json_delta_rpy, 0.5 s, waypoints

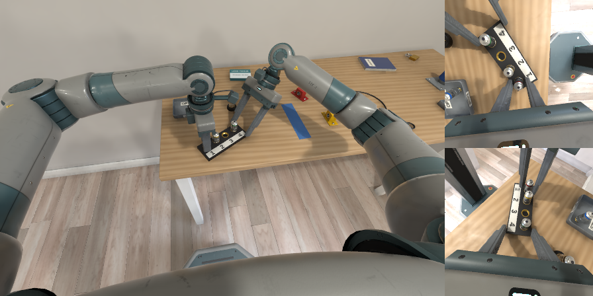R 573 -151 25, -27 48 -84, 87 49 0, 70. L 511 -15 33, 1 1 -100, -100 -8 -1, 36. Camera 126 -13 552, 56 -9 -82, -15 -99 0

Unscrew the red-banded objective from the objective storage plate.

{"right": {"position": {"x": -0.8, "y": 1.0, "z": -3.8}, "grip": 0.47}, "left": {"position": {"x": 0.2, "y": 0.4, "z": -3.0}, "rotation": {"roll": -0.5, "pitch": 0.1, "yaw": 0.0}, "grip": 0.00}}
